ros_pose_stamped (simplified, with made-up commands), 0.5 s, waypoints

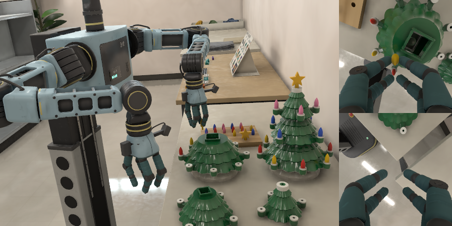R 346 -367 965, 0 0 -100, 87 -50 0, 26, tips 19 -21 131, 19 21 131, -19 21 131, -19 -21 131. L 362 84 944, 1 0 -100, 61 -79 0, 10, tips 19 12 131, 19 -14 131, -19 -10 129, -19 9 129. Base. Camera 679 -1049 1406, -33 88 -33, 94 32 -9
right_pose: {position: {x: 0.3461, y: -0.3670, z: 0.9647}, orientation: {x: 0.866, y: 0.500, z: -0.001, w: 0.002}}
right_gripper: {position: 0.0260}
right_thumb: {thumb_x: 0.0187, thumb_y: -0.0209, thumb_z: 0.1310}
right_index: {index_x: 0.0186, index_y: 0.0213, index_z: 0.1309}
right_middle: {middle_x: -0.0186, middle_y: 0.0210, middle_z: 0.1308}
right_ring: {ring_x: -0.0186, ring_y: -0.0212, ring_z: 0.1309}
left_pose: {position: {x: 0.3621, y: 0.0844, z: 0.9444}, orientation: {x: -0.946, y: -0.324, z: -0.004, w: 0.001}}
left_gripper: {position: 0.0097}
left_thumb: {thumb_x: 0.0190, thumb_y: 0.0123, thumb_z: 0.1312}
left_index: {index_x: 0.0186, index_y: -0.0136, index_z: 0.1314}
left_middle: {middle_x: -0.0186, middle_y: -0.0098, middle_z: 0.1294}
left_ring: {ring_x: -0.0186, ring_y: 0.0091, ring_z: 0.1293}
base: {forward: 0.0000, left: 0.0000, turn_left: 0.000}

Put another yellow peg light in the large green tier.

right_pose: {position: {x: 0.3460, y: -0.3671, z: 0.9646}, orientation: {x: 0.866, y: 0.500, z: -0.001, w: 0.002}}
right_thumb: {thumb_x: 0.0187, thumb_y: -0.0205, thumb_z: 0.1312}
right_index: {index_x: 0.0186, index_y: 0.0210, index_z: 0.1310}
right_middle: {middle_x: -0.0186, middle_y: 0.0203, middle_z: 0.1307}
right_ring: {ring_x: -0.0186, ring_y: -0.0204, ring_z: 0.1309}
left_pose: {position: {x: 0.3435, y: -0.0248, z: 0.8970}, orientation: {x: -0.947, y: -0.321, z: -0.001, w: -0.002}}
left_gripper: {position: 0.0000}
left_thumb: {thumb_x: 0.0190, thumb_y: 0.0083, thumb_z: 0.1299}
left_index: {index_x: 0.0186, index_y: -0.0081, index_z: 0.1293}
left_middle: {middle_x: -0.0186, middle_y: -0.0096, middle_z: 0.1294}
left_ring: {ring_x: -0.0186, ring_y: 0.0087, ring_z: 0.1292}
base: {forward: 0.0001, left: 0.0001, turn_left: 0.000}
